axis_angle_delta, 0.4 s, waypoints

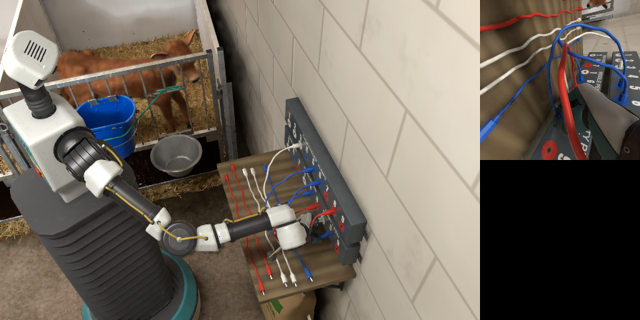R 493 -629 79, 55 -40 -73, 42 89 -18, 2, tips 15 34 124, 16 59 126, 6 43 74, -10 40 66, -21 39 59. Base. Camera -161 -1123 1350, 40 54 -74, 76 -64 -5

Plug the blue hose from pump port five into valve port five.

position: 0.2 -0.1 0.1; gripper: 0.0; thumb: 0.0 0.5 -0.2; index: 0.1 -0.6 -0.2; middle: 0.0 0.0 0.0; ring: 0.0 0.0 0.0; little: 0.0 0.0 0.0
base: 0.0 0.0 0.0
